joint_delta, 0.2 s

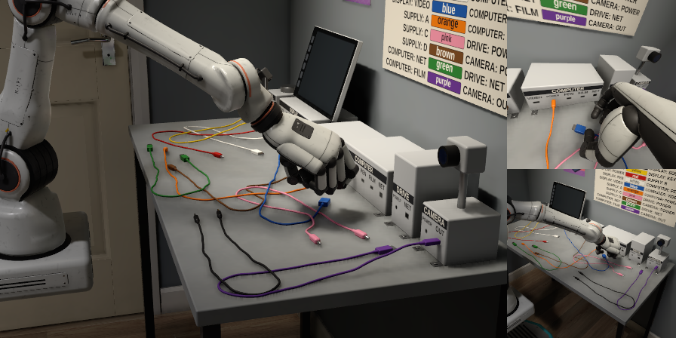R joints 31 8 109 30 32 -25, 646 -218 845, 24 34 -91, 82 -57 0, 14, tips 24 42 155, 25 92 156, 9 62 105, -14 57 94, -30 55 84. Torso joints 290. Base. Camera 186 -1503 1327, 23 92 -31, 97 -24 -1

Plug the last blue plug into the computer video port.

R478527503502472521501t500500499i500500500m500500500r500501500l501500500 B500500500
